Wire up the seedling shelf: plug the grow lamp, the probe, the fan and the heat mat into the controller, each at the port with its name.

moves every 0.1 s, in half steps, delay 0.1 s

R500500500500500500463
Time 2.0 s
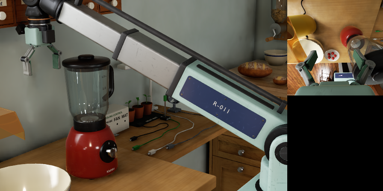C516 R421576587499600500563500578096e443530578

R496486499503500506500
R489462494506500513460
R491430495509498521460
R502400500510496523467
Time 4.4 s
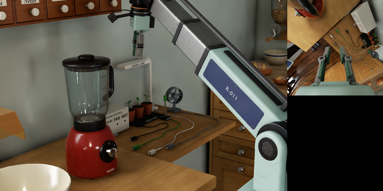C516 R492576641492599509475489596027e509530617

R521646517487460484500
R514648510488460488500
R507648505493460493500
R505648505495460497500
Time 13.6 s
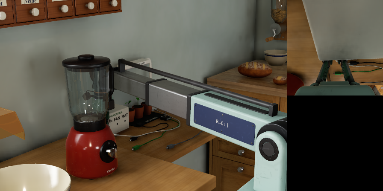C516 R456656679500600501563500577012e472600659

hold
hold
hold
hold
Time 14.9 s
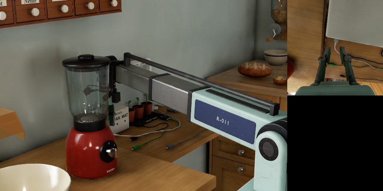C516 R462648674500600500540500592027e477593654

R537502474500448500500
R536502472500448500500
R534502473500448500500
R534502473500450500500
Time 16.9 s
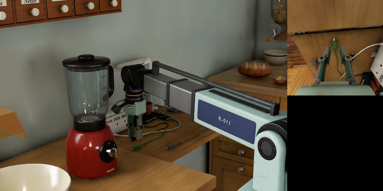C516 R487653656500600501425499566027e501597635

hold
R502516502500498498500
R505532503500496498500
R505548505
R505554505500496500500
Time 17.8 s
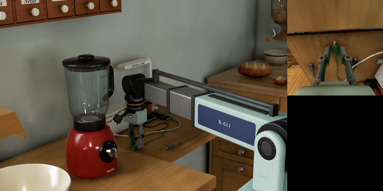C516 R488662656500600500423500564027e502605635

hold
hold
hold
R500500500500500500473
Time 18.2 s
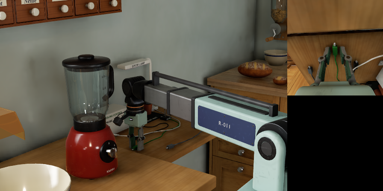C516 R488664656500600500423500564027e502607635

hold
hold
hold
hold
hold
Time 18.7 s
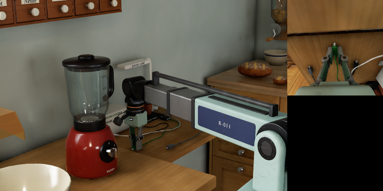C516 R488664656500600500423500564012e502607635

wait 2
R499484504500508500500
R497470507500518500500
R494458511500532500500
R492456513500542500500
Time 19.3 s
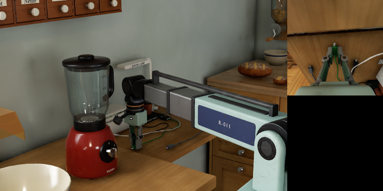C516 R487662657500600500425500567012e501605636

R489458518500548500500
R487460522500550500500
R486466526500552500500
R482470529500552500500
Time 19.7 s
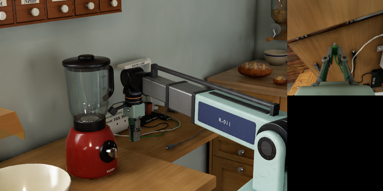C516 R486655659500600500443500582012e500600638

R481474533500552500500
R479480536500552500500
R479486537500552500500
R477492538500552500500
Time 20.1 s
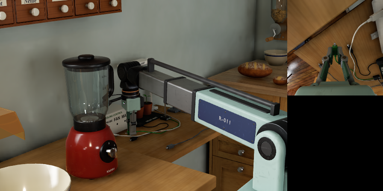C516 R483651664500600500469500595012e497596643

R478494540500552500500
R476498540500552500500
R476500540500552502500
R476502540500552502500
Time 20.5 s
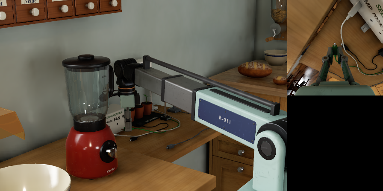C516 R480650670501600500496500600012e493595649

R473504538500552502500
R473506538500552500500
R473510536500552500500
R473512536500552500500
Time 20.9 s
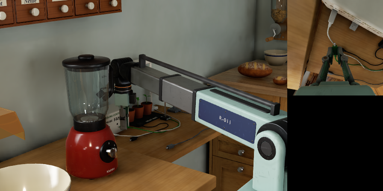C516 R476650676500600500525500597012e490595655

R473516534500552500500
R473518532500550500500
R472522528500542500500
R473522524500532500500
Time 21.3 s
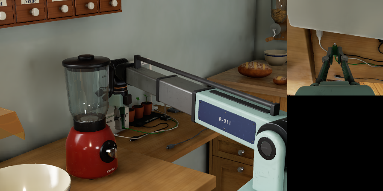C516 R472652681500600500548500588012e485597661

R480516517500520500500
hold
hold
hold
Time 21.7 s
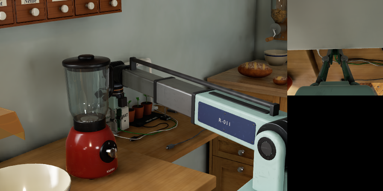C516 R468655685500600500563500578012e482599664

hold
R494500503
R491500507
R487500510
R485500510
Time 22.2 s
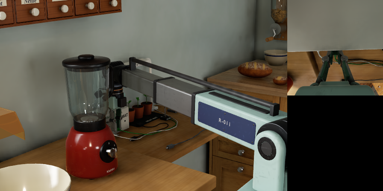C516 R468656685500600500563500578012e481599665

R485500510
R484500513
R484500513
R482500515
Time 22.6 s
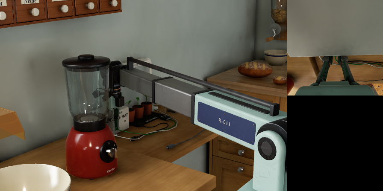C516 R465656687500600500563500578012e479599667

R480500515502502502500
R480500515
R482502515
hold
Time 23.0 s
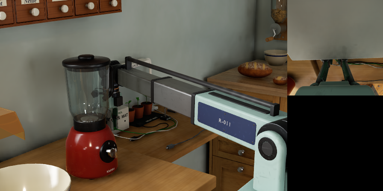C516 R464656688501600499563500577012e477600668

hold
R493500505
R498500502
R502500500
R504500497
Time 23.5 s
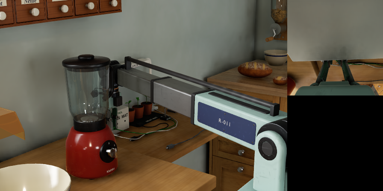C516 R464656688501600499564500577012e477600668

hold
hold
hold
R503500495500500498515
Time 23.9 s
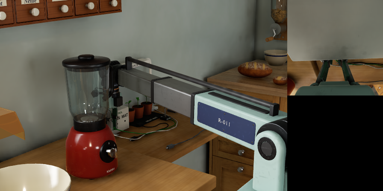C516 R464656688500600500564500577012e478599667

hold
hold
hold
hold
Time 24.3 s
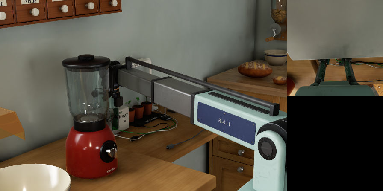C516 R464656688500600500564499577027e478599667

hold
R505480495500496500500
R515460490500492500500
R529450479500480500500
R544456473500466500500
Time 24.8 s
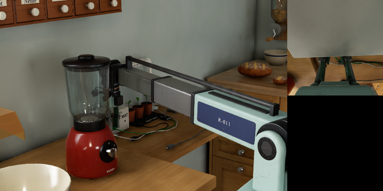C516 R465654687501600500562499578027e479598666

R557472465498454500500
R565488462498448500500
R569496461500448500500
R571500461500448500500
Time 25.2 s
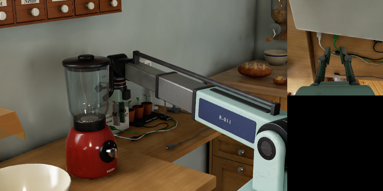C516 R472648682500600500545500589027e486593662

R571502461500448500500
R569502461500446500500
R569502461500446500500
R571502461500446500500
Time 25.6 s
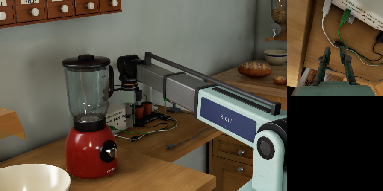C516 R484648676500600500518500598027e497593655

R571502459500446500500
R571502459500448500500
R569504459500448498500
R571504461500448498500
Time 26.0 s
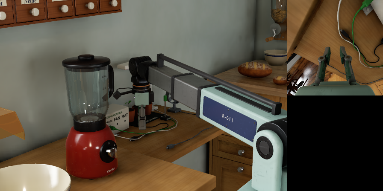C516 R493648671500600500492500600027e507593648

R569508461500446498500
R569510461500446500500
R569512461500446500500
R569514461500448500500
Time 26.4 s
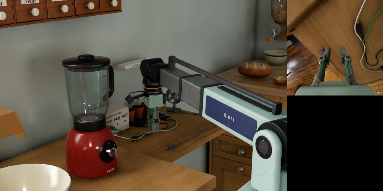C516 R505649664500600500461500592027e517594642

R565516462500450500500
R560516467500454500500
R541512476500468500500
hold
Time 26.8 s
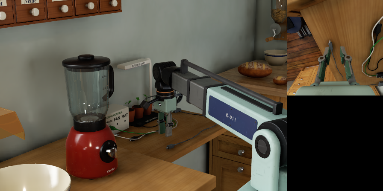C516 R516652658500600500437499578027e527596635

hold
R502502500500498498500
hold
hold
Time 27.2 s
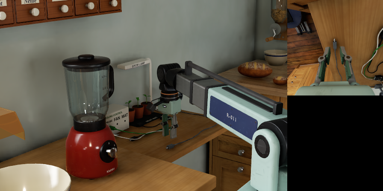C516 R519653656500600500431499572027e529597633

R504516501
R507532505
R509548507
R507554507
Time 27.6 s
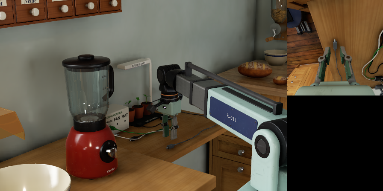C516 R519654657500600500431500572027e529599634

R505548503
R502538502
R500524500
R500514500
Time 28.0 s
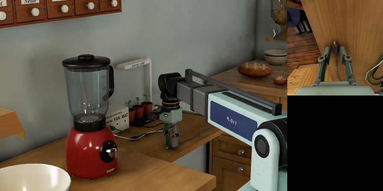C516 R520662658500600500431500572027e530605634

hold
hold
R500500500500500500473
hold
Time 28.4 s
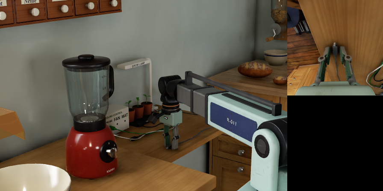C516 R520664658500600500431500572027e530607634

hold
hold
hold
hold
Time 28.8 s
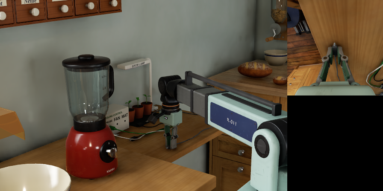C516 R520664658500600500431500572012e530607634

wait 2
R496480503500504500500
R491460507500510500500
R484440513500524500500
R480432517500536500500
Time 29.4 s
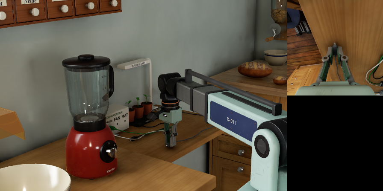C516 R519660658500600500433500574012e530605635

R475430522500544500500
R468434527500548500500
R459442535500550500500
R451454540500550500500
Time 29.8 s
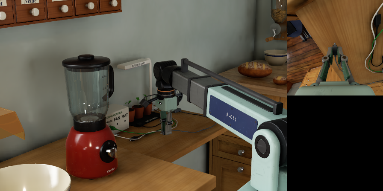C516 R515650662500600500452500588012e526596638

R444468545500550500500
R440482547500550500500
R439490552500552502500
R439496552500552502500
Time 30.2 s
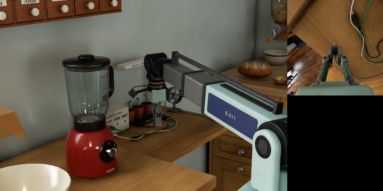C516 R507645668501600500478500597012e519590645

R437498552500550502500
R437500552500550500500
R437500552500550500500
R437500552500550500500
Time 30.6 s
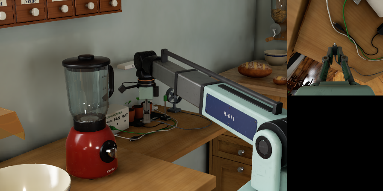C516 R497644677500600500505500600012e510590653

R439504552500550502500
R437508550500550502500
R439516550500550500500
R440524547500550500500
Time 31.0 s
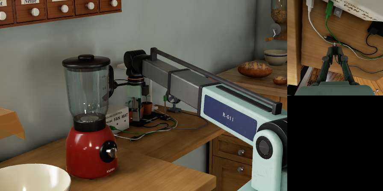C516 R487645685500600500532500595012e501590662

R446536545500550500500
R452544542500548500500
R461548534500538500500
R467546525500526500500
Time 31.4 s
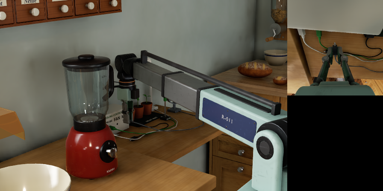C516 R479650692500600500556500583012e492594669

R480532515
hold
R496506503
R498502500502502500500
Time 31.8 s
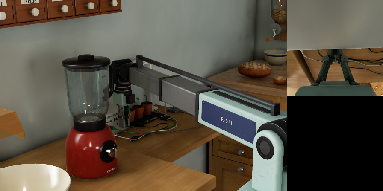C516 R476655694500600500563500578012e488599673

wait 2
R500500500500500500500
hold
R497500505
R493500507
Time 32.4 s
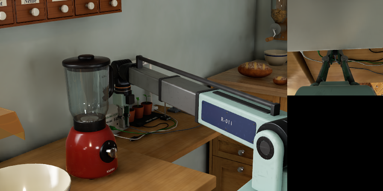C516 R475656694500600500563500577012e488599673

R489500510
R487500510
R487500510
R486500512
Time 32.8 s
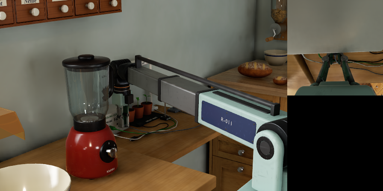C516 R474656695500600500563500577012e487599674

R484500513
R482500515
R482500515500500502500
R482500515
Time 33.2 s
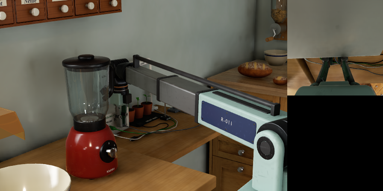C516 R472656697501600500563500577012e485600676

R484500515
hold
hold
R495500505
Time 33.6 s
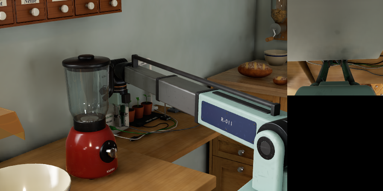C516 R471656698501600499563500577012e484600677

R498500502
R502500500
R504500497
hold
hold
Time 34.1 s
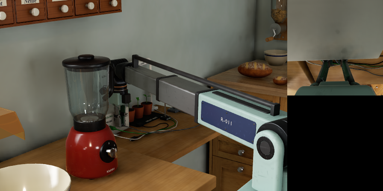C516 R471656698500600500563500577012e484599676

hold
R504500497500500500515
hold
hold
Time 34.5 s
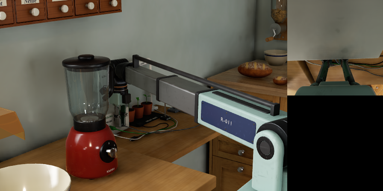C516 R471656697500600500563500577014e485599676

hold
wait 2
R505482495500498500500
R511466490500494500500
R512458488500480500500
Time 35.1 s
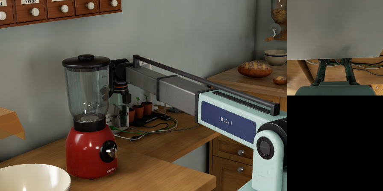C516 R472655697500600500563500578027e485599676

R512464488500466500500
R512474486500454500500
R514482484500450500500
R513488482500448500500
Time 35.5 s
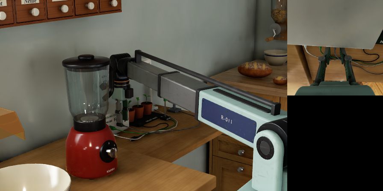C516 R474649695500600500551500586027e487594674

R513494482500448498500
R513498480500448498500
R515500480500448500500
R515500478500448500500
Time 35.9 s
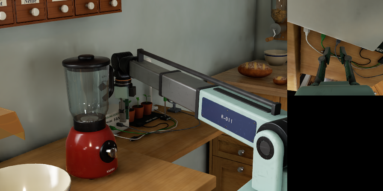C516 R476648692500600500525500597027e489593671

R515502478500448500500
R515502478500448500500
R515502478500448500500
R515504480500448500500
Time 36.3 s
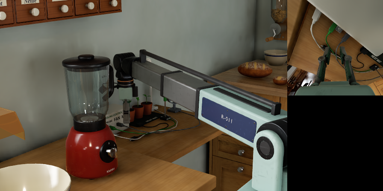C516 R478648689500600500497500600027e491593667

R515504480500448500500
R513506480500448500500
R513506480500448500500
R513508480500448500500
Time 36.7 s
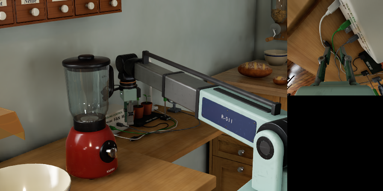C516 R481649686500600500469500595027e494594664

R513510480500448500500
R513512480500448500500
R513512480500448500500
R513514482500448500500
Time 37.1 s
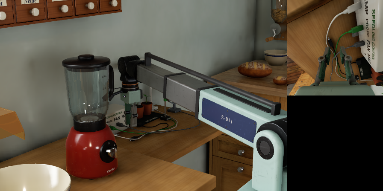C516 R483650683500600500444500583027e496595661

R511514482500450500500
R508512489500464500500
R505506493
hold
